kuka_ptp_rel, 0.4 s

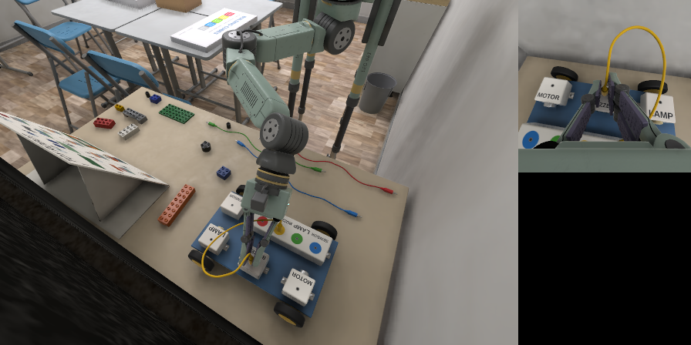R joints 39 94 -89 85 -121 58 52, 980 51 879, 73 5 -68, 7 -100 0, 11. Torso joints 590. Camera 1122 130 1357, -56 -25 -79, -41 91 0

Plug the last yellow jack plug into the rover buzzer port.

PTP_REL {A1 0.04, A2 -0.21, A3 -0.21, A4 0.10, A5 -0.28, A6 -0.17, A7 0.19}
GRIP(1.8)
